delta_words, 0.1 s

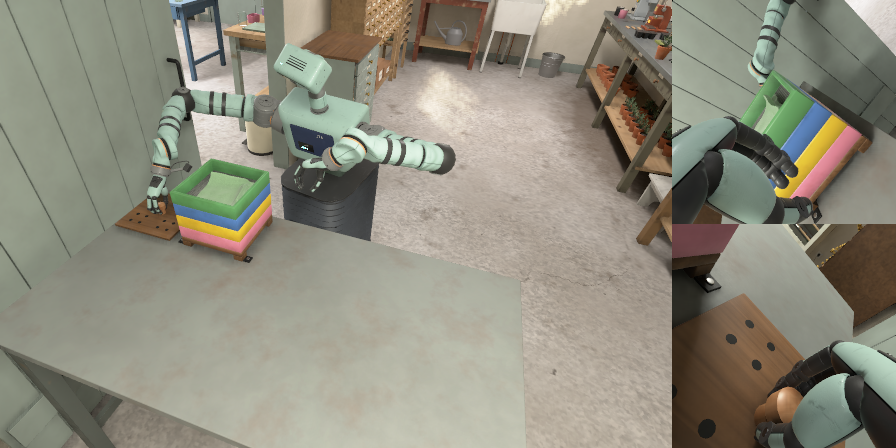R -555 825 1060, 0 100 0, -32 0 -95, 17, tips 13 22 104, 18 52 106, 3 53 105. L -55 637 947, -21 97 -7, 92 18 -34, 19, tips 13 -24 104, 17 -55 105, 4 -54 105. Base. Camera 858, 3 63 77, 100 -4 0

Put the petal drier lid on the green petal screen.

R up 1 tipaway 0 close 15t501513496i499491497m500496498 L right 0 close 1t500501500i500500500m500500500 B500500500
